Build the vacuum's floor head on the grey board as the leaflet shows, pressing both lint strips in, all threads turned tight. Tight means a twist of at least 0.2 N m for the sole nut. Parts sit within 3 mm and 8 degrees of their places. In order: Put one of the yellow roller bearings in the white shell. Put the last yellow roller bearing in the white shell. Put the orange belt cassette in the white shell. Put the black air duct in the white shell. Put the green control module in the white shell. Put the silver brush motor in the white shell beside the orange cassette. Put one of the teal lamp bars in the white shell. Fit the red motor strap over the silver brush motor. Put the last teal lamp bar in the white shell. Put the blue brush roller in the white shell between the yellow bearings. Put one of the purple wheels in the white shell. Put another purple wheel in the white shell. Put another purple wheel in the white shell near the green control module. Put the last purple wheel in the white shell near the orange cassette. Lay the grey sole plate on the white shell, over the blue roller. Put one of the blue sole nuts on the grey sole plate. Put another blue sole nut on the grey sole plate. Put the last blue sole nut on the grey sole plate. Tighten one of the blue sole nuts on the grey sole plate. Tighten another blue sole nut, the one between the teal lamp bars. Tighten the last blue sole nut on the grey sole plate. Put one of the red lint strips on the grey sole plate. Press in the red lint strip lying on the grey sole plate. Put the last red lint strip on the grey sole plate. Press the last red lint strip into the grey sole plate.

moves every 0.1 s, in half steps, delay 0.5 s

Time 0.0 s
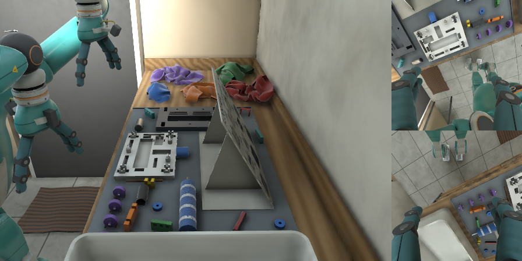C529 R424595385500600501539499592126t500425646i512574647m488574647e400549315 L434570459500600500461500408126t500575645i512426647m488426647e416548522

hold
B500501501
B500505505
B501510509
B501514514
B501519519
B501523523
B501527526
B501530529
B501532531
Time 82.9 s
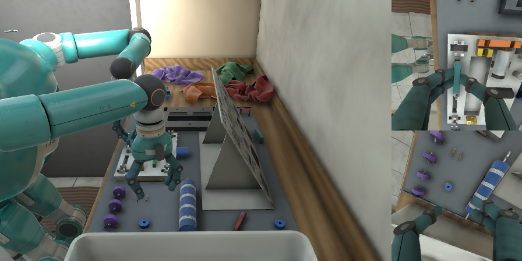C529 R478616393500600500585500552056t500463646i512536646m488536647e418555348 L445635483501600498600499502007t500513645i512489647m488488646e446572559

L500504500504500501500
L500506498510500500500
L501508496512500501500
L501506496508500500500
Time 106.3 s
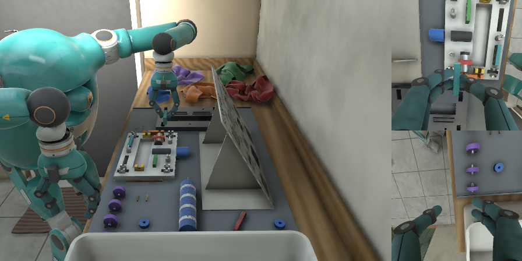C529 R436616376500600499600500500056t500463646i512536646m488536647e361556368 L473620493500599485400500498007t500512645i512488646m488488646e490568578

L446534435
L463544455
L481544475
L493538492
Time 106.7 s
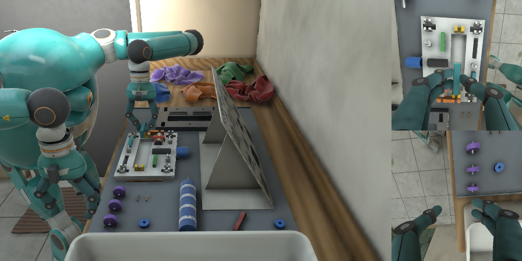C529 R436616375500600499600500500056t500463646i512536646m488536647e361556368 L457621472500599485400500498007t500512645i512488646m488488646e496572547

L498528500
L500518502
L500510500
L500506500
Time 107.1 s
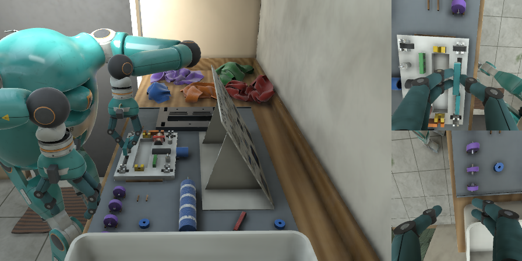C529 R436616375500600499600500500056t500463646i512536646m488536647e361556368 L447629459500599485400500498007t500512645i512488646m488488646e494577527

L500504500
hold
hold
L500500500
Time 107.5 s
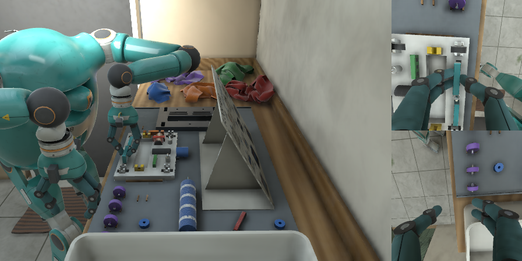C529 R436616375500600500600500500056t500463646i512536646m488536647e361556368 L446634458500599484400500498007t500512645i512488646m488488646e493581526

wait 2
L496500499506500489500
L491502496511498480500
L493504494509498486500
L498506498505500495500
L500506498502500498500
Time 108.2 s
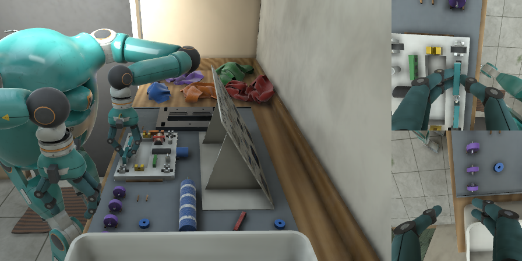C529 R436616375500600500600500500056t500463646i512536646m488536647e361556368 L446635458500599484400500498007t500512645i512488646m488488646e493582526

L501504496
L500504498498500500500
L500506500496500501500
L500508502492500500500
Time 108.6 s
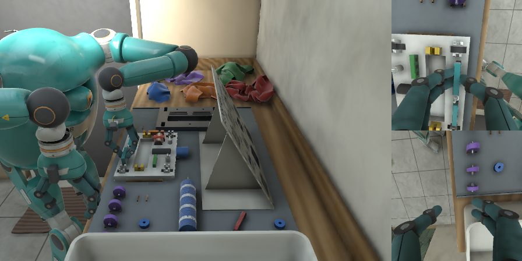C529 R435616375500600500600500500056t500463646i512536646m488536647e361556368 L445635457509599490400509497007t500512645i512488646m488488646e491580519

L499512504490500500500
L499512504494500501500
L502510502498500502500
hold
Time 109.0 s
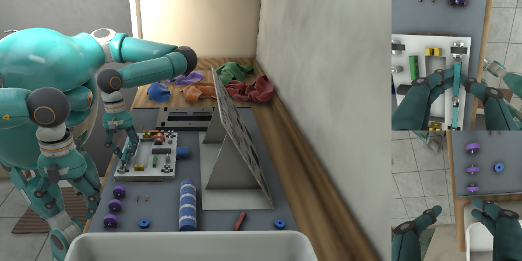C529 R436616375500600500600500500056t500463646i512536646m488536647e361555368 L445636457510599490401510497007t500512645i512488646m488488646e491580518

L502510502
L502508502
L502502502
L502494502
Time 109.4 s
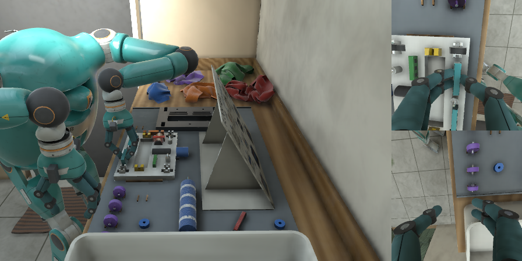C529 R435616376500600500600500500056t500463646i512536646m488536647e361555368 L445637457510598484401510497007t500512645i512489646m488488646e491581520

L502494502
L500496500
hold
hold
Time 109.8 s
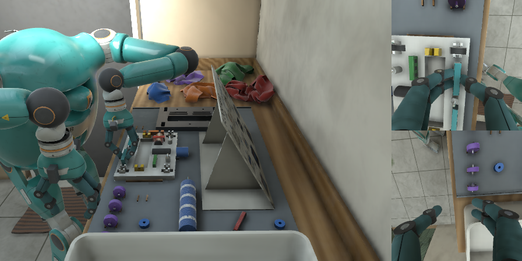C529 R436616375500600500600500500056t500463646i512536646m488536647e361556368 L445637457510598484401510497007t500512645i512488646m488488646e492581521

L500498500
hold
hold
hold
L502498500506500510500
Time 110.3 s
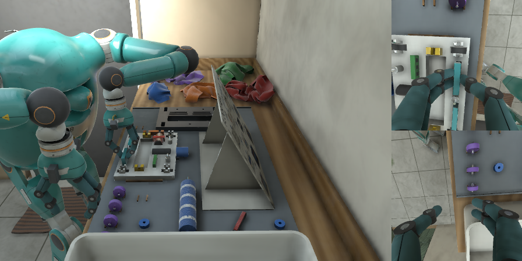C529 R436616375500600500600500500056t500463646i512536646m488536647e361556368 L445636458510598484400509497007t500512645i512488646m488488646e492581521

L502496498511500517500
L500500498510500512500
L500506498507500506500
L500506498
L499504496500500500500
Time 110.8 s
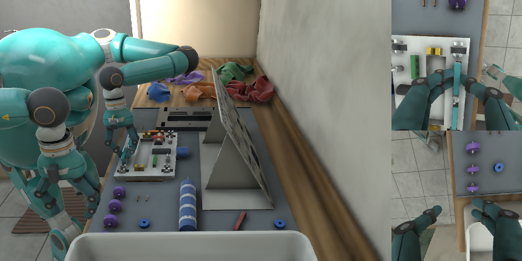C529 R436616375500600500600500500056t500463646i512536646m488536647e361556368 L445635458510598484400509497007t500512645i512488646m488488646e492580521

L498502498496500499500
L500504500494500499500
L501506504492500500500
L501508506490500500500
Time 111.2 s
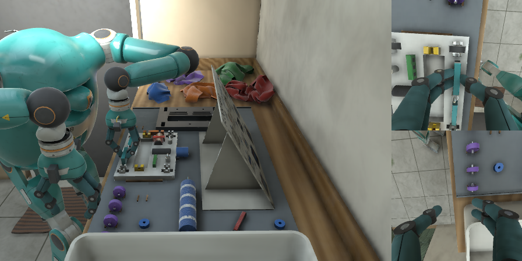C529 R436616375500600500600500500056t500463646i512536646m488536647e361556368 L445636458501600491400501497007t500512645i512488646m488488646e492581522

hold
Lt500489496i500511496m500510496
hold
hold
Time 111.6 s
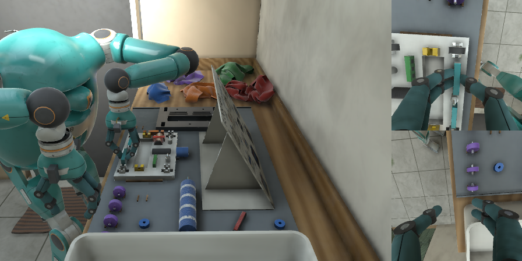C529 R436616375500600500600500500056t500463646i512536646m488536647e361556368 L445636457501599489400501497007t500512645i512488646m488488646e492582522

L500504500t500491497i500508497m500508497
L500506500t500497499i500503499m500503499
L500506500t500501500i500499500m500499500
Lt500502500i500498500m500498500
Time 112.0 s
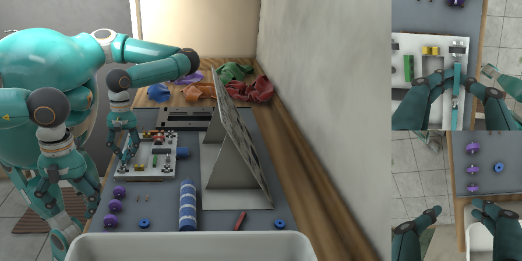C529 R436616375500600500600500500056t500463646i512536646m488536647e361556368 L445637458502599484400501497007t500512645i512488646m488488646e493583525

Lt500503500i500496500m500496500
hold
hold
Lt500502499i500498500
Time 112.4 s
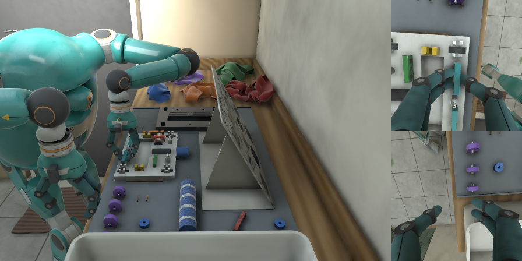C529 R436616375500600500600500500056t500463646i512536646m488536647e361556368 L445638458502599484400501497008t500513646i512488646m488488646e492584525

R502496500i500499500 L500496502t500503499i500497500m500497500
R507480504 L501480504500496500500t500512500i500489500m500489500
R518464510 L508462510500488500500t500519500i500481500m500481500
R549464527 L527464536502462500500t500525500i500475500m500475500e514468538
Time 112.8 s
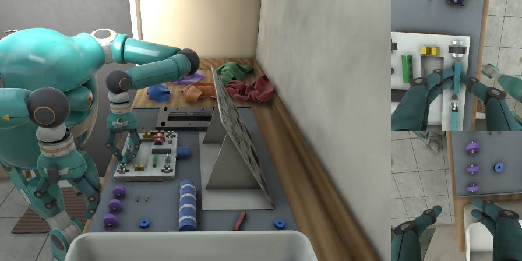C529 R436616375500600500600500500056t500463646i512536646m488536647e361556368 L445639458502599484400501497014t500516646i512485647m488485646e492584525

R584474545 L547474565504434501500t500527500i500472500m500473500
R604486557500498500500 L560486582503420503500t500524500i500475500m500475500
R610494560e612500530 L563494587503414503500
R608498560e612496541 L563498589505412503500i500492499
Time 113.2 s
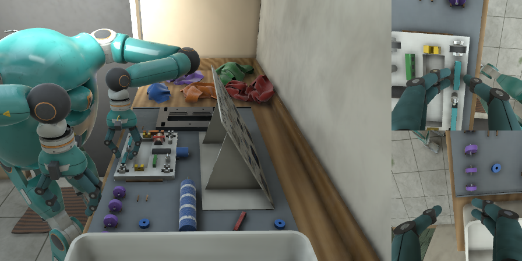C529 R437613376500600500600500500056t500463646i512536647m488536647e362555368 L446635458502599484400501495029t500524646i512478647m488478647e493583525

R608500560 L563498587505412503500
R608508560498498500500 L565500590503412503500
R608510558 L565500588503412503500
R599530554 L565502588503412505500
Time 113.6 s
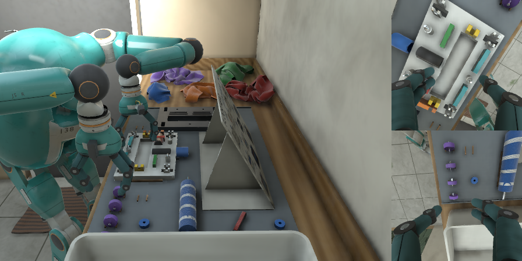C529 R455608387500600500600500501056t500463646i512535647m488536647e379554371 L456630473508599488415500448090t500555646i512447647m488447647e496577538

R586548547 L567498586501412504500
R560562533 L568496582501414504500e459460595
R537566520500498498500 L573494579501414504500e457458585
R517556506e512526511 L578490576500412502500
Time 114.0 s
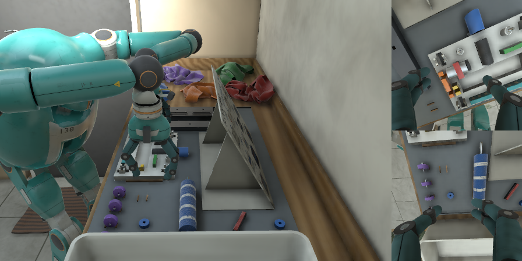C529 R479609401499600500600501502056t500463646i512535647m488536647e403555383 L470630493511599496466500406099t500559646i512442647m488443647e495574561

R504548501 L582488573500412502500
R502522498 L588480566498414502500
R498520500 L591480563497414503500
R500510500 L596476556498414502500
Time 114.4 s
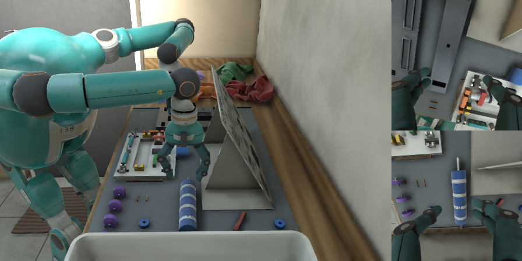C529 R495619410499600500600501502056t500463646i512535647m488536647e420562399 L484629513507600503532500405099t500559646i512442646m488442647e487568584

R500506500 L600474550498414500500
L597472545496416499500
L589472542496422499500
L576476535498434498500
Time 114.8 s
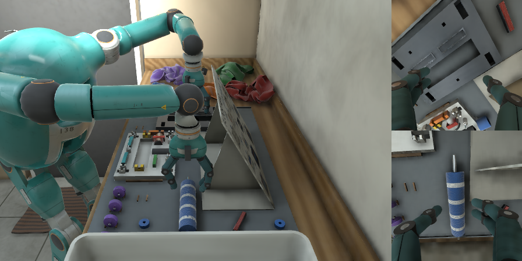C529 R496628411500600500600500502056t500463646i512535647m488536647e422567400 L502626529502600504584500446099t500559646i512442646m488442647e478561597

L562482528500446498500
L547486520500460498500
L534490515500472498500
L519494508500484498500
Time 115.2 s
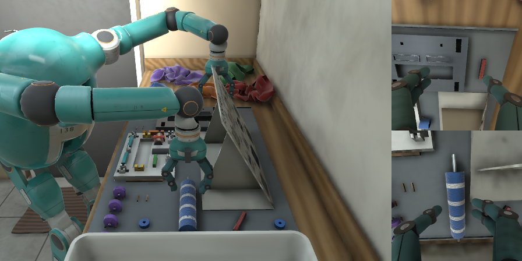C529 R496629411500600500600500502056t500463646i512535647m488536647e422568400 L523620541499600501600501508100t500559646i512442646m488442647e476560599

hold
hold
hold
R500524500
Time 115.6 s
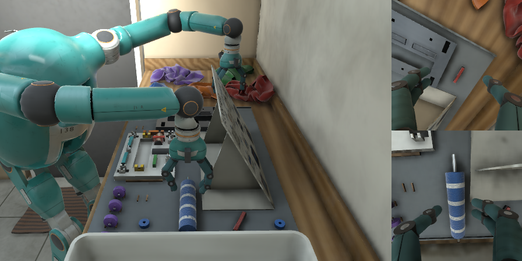C529 R496629411500600500600500502056t500463646i512535647m488536647e422568400 L535617547499600500590501544100t500559646i512442646m488442647e479561596

R498546500
R498550500
R500538500
R500522500
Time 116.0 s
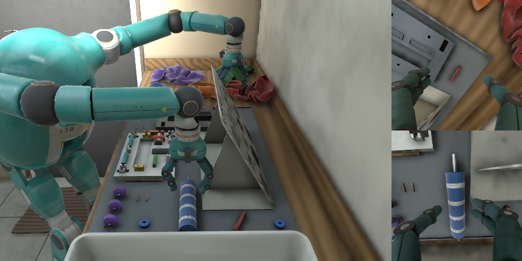C529 R496629411500600500600500502056t500463646i512535647m488536647e422568400 L536616547500600500587500549100t500559646i512442646m488442647e479562596

hold
hold
hold
Rt500509500i500492500m500491500
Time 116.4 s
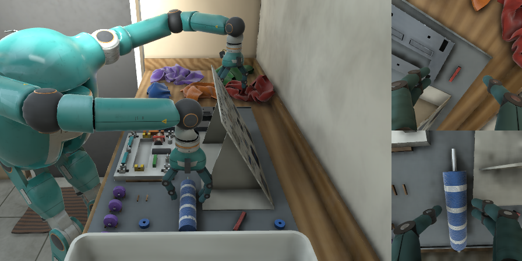C529 R496638411500600500600500502056t500463646i512535647m488536647e422572400 L536616547500600500588500548100t500559646i512442646m488442647e479562596

R500500500t500512500i500488500m500488500
Rt500512500i500488500m500488500
Rt500503499i500498499m500498499
Rt500507498i500497499m500496499
Rt500513495i500492497m500492497
Rt500516495i500488497m500488497
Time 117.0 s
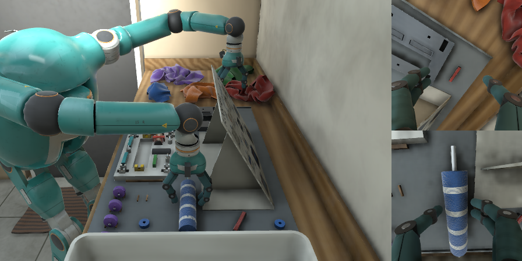C529 R496640411500600500600500502048t500467646i512532647m488532647e422573400 L536616548500600500588500548100t500559646i512442646m488442647e479562596

hold
Rt500516495i500487497m500487497
hold
hold
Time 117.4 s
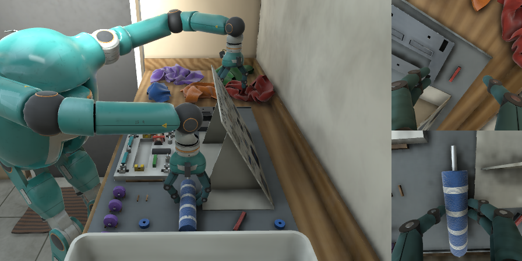C529 R496640411500600500600500502038t500472645i512527646m488527647e422573400 L536616548500600500588500548100t500559646i512442646m488442647e479562596

R500478500
R500454502500494500500
R491432514500466500500e491458492
R482426529500438500500e488450489
R473436541500422500500
R466458552500416502500
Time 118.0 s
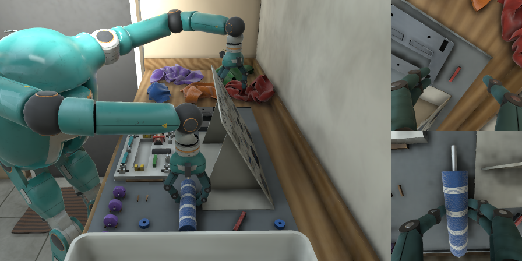C529 R496639411500600500600500502036t500473645i512526646m488526646e422573400 L536616548500600500588500548100t500559646i512442646m488442647e479562596

R462478555500414502500
R463484558502412502500
R461490557502412502500e491492492
R461494557500414502500e493492494
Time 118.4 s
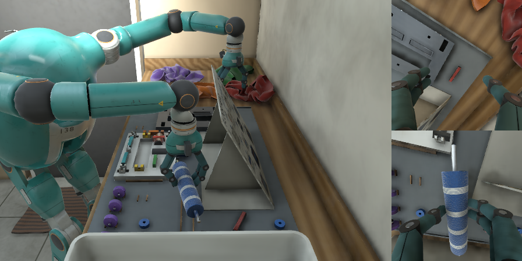C529 R493625415501600500594499534036t500473645i512526646m488526647e421565398 L536616547500600500588500548100t500559646i512442646m488442647e479562596

R463498558500414502500e497496497
R463500559502414502500
R463498559502414500500
R463500558502414500500
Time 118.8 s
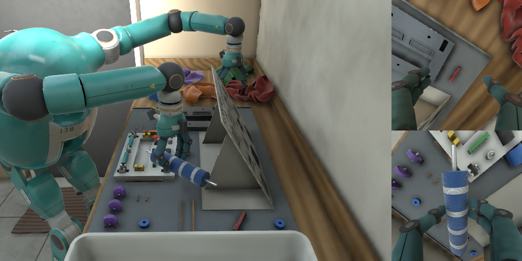C529 R484620427500600500553500585036t500473645i512526646m488526647e417562395 L536616547500600500588500548100t500559646i512442646m488442647e479562596

R462502555500412502500e507500508
R463502558500412502500e508498510
R463504559502414500500e512504513
R463510558502416500500e512508513
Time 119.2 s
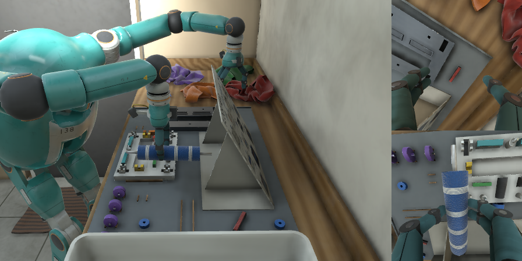C529 R476619440500600500490500599036t500473645i512526646m488526647e417561394 L536616548500600500588500548100t500559646i512442646m488442647e479562596

R464516554500418500500
R467522550500422502500
R473532539502434502500
R482538529502448500500
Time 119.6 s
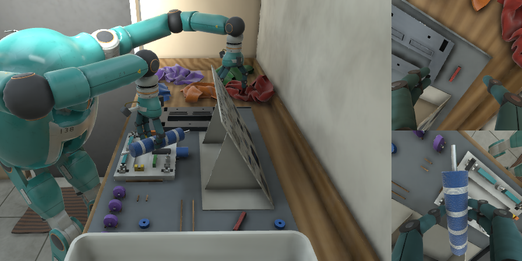C529 R467620452500600500430501572036t500473645i512526646m488526647e418562395 L536616548500600500588500548100t500559646i512442646m488442647e479562596

R488538516502468500500
R495534505500484500500
R500526500
R500518500
